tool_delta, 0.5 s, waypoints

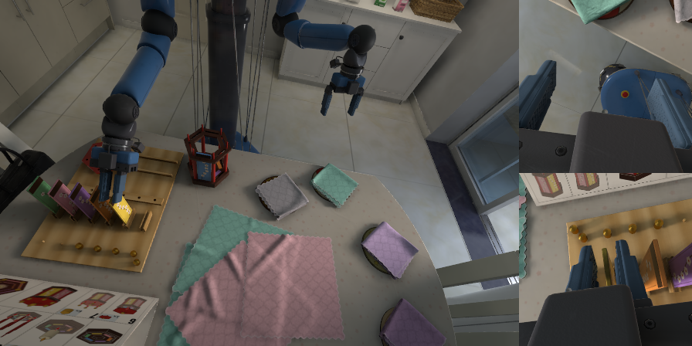R -292 603 313, -7 66 -75, -99 0 10, 22. L 356 525 666, 4 97 -26, -99 0 -16, 94. Base. Camera 768, 13 81 58, 99 -15 0

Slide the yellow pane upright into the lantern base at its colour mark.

R500500499500500500478 L500500500 B500500500
